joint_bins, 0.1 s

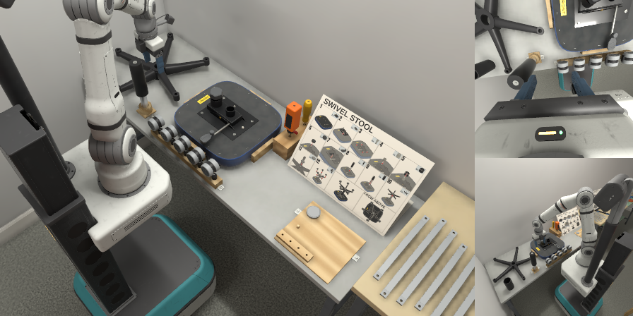R joints -37 9 121 -1 50 40, 385 245 979, 1 -1 -100, -4 -100 1, 72. Torso joints 454. Base. Camera -239 -814 1965, 43 44 -79, 72 -70 0

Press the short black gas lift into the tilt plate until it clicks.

118 134 119 128 131 135 166 128 128 128 128
